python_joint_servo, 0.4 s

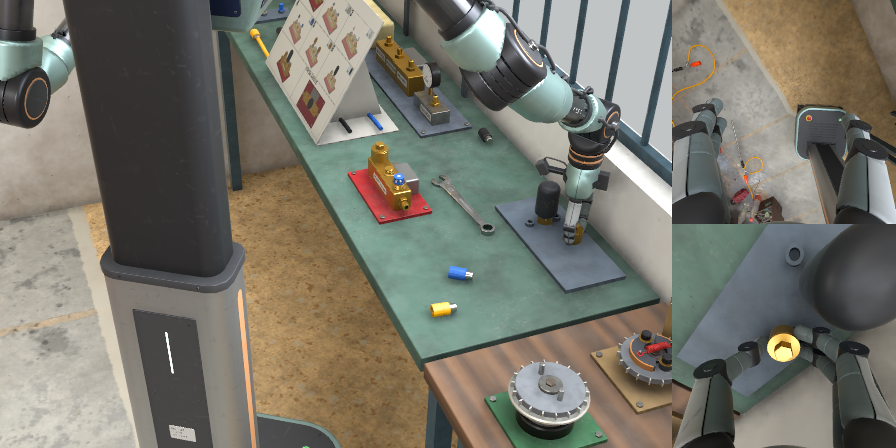R joints -8 44 54 54 -58 -19, 284 -607 31, 0 0 -100, 98 -17 0, 27, tips 0 -24 145, 12 19 146, -12 21 146. L joints -25 5 129 0 -89 92, 332 268 195, 25 8 -97, -1 -100 -8, 126, tips 0 75 145, 12 -74 147, -12 -74 147. Torso joints 931. Base. Camera -1138 -524 1043, 78 20 -59, 24 -97 -1
right.servo_j([-0.133, 0.767, 0.938, 0.948, -1.015, -0.333])
right.gripper.move(0.027)
right.move_thumb(0.000, -0.024, 0.145)
right.move_index(0.012, 0.019, 0.146)
right.move_middle(-0.012, 0.021, 0.146)
left.servo_j([-0.444, 0.095, 2.247, -0.003, -1.555, 1.600])
left.gripper.move(0.126)
left.move_thumb(0.000, 0.075, 0.145)
left.move_index(0.012, -0.074, 0.147)
left.move_middle(-0.012, -0.074, 0.147)
torso.move(0.931)
base.move(0.000, 0.000, 0.000)

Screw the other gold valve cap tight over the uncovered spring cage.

right.servo_j([-0.197, 0.817, 1.040, 0.983, -1.038, -0.271])
right.gripper.move(0.012)
right.move_thumb(0.000, -0.015, 0.142)
right.move_index(0.012, 0.012, 0.144)
right.move_middle(-0.012, 0.012, 0.144)
